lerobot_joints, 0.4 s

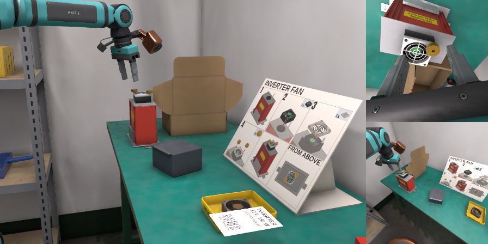R joints -3 -4 94 0 77 2, 665 26 251, 20 0 -98, -1 100 0, 55. Camera -136 -1016 411, 70 67 -25, 69 -72 0
{"j1.pos": -2.5, "j2.pos": -3.6, "j3.pos": 94.5, "j4.pos": -0.2, "j5.pos": 77.3, "j6.pos": 2.1, "grip.pos": 50}

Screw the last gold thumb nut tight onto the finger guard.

{"j1.pos": -1.5, "j2.pos": -14.9, "j3.pos": 105.9, "j4.pos": -0.8, "j5.pos": 57.6, "j6.pos": 1.6, "grip.pos": 62}
